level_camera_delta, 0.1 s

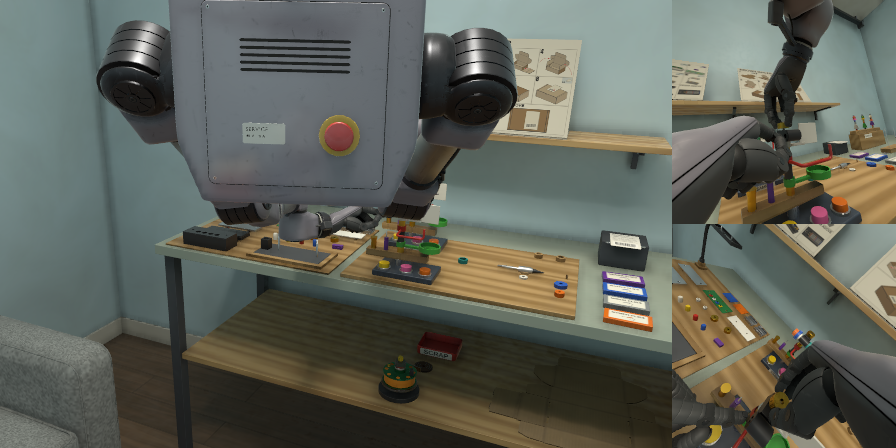R 181 388 1448, 0 100 -1, 14 1 99, 18, tips 14 28 125, 22 61 125, 5 61 125, -12 43 56, -28 40 51. L 115 466 1391, 81 58 7, -40 64 -65, 0, tips 32 -78 95, 26 -106 124, 5 -40 64, -11 -37 59, -27 -36 54. Base. Camera 1377, 1 30 95, 100 -2 0

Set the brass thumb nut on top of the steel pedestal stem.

R500501502500551499485t501513497i500496499m500492497r500500500l500500500 L500500500500500500501t500500500i500495497m500500501r500500500l500500500 B500500500
